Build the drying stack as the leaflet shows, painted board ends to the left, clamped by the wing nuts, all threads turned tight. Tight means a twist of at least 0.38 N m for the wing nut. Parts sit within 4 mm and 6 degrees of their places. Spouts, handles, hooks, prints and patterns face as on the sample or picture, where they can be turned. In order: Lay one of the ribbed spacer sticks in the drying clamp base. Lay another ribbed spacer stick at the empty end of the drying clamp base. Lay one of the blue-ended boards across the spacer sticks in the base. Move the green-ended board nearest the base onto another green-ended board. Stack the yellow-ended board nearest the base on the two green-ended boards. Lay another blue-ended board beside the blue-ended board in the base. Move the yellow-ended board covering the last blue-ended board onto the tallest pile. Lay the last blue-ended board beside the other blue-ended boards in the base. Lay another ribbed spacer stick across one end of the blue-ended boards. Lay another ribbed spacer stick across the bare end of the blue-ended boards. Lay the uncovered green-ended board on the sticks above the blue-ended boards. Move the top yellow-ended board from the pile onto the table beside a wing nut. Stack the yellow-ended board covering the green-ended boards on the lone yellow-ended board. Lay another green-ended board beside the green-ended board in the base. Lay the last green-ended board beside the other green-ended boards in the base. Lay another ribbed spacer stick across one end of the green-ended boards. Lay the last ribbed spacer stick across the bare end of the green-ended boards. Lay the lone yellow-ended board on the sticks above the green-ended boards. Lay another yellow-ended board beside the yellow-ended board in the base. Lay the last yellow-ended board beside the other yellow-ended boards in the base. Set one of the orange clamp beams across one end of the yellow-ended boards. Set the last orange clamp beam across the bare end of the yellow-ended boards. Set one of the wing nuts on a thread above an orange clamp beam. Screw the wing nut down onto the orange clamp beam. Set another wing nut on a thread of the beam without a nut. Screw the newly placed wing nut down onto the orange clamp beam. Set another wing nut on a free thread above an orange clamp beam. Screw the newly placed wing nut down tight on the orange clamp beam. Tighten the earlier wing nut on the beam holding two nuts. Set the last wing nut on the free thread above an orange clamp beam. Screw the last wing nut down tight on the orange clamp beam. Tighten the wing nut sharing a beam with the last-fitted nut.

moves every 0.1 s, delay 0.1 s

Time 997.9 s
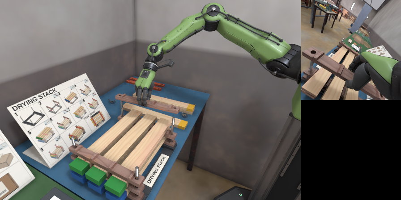C529 R497601421498600494454494411026t514525624i524566625m507567626r490543556e566518463

R500504499502500500500
hold
hold
Rt503521494m499490496
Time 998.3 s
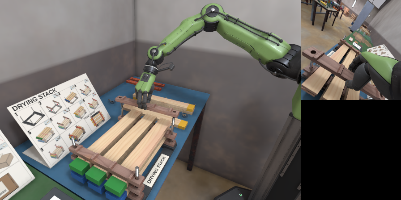C529 R497604421497600497454496411026t514525624i524566625m507567626r490543556e565518462

hold
hold
R500498500
R500493500e500493500
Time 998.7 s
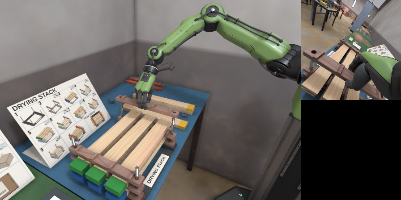C529 R497604421497600497454496411026t515525624i524566625m507566626r490543556e565518462

R501488500e500488500
R501489499e500488500
hold
hold
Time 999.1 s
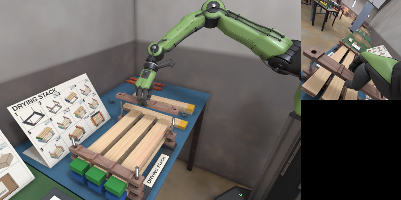C529 R497600421497600497454496411026t515525624i524566625m507566626r490543556e565514462

hold
hold
hold
R501503500499503500500
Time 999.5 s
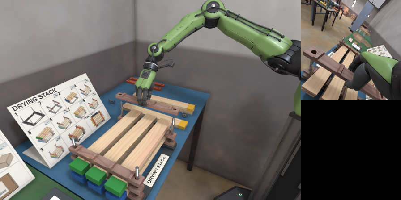C529 R497600421497600497454496411026t515525624i524566625m507566626r490543556e565514462

R501507501499505500500
R500509501501503500500
R500508500502501500500
R500505499502500500500
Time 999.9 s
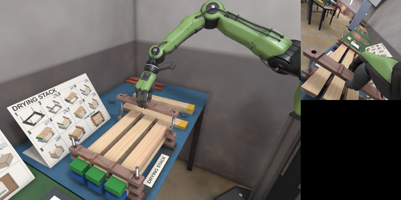C529 R497603421497600498450497413026t515525624i524566625m507566626r490543556e565515462

hold
R500499500
hold
hold
